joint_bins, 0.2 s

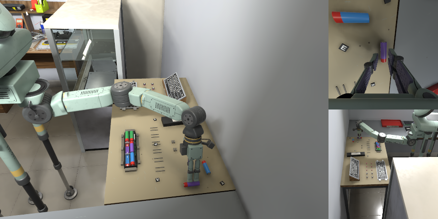R joints -9 96 83 57 76 83 -51, 853 -303 850, 2 -35 -93, 4 -93 36, 26. Torso joints 559. Base. Camera 648 -756 1554, 13 77 -62, 99 -12 6

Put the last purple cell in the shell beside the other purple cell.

130 125 130 128 130 125 128 55 128 128 128 128
